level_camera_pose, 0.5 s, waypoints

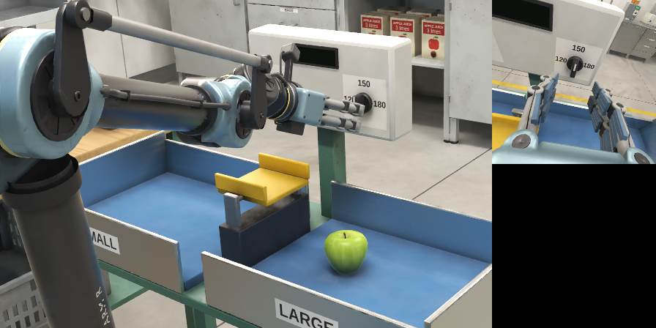R 124 443 1363, 60 40 69, 75 1 -66, 61. Camera 698, -3 36 93, 100 8 0
R531611591560540569575501434061

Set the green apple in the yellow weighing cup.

R527617579546572552575501434119
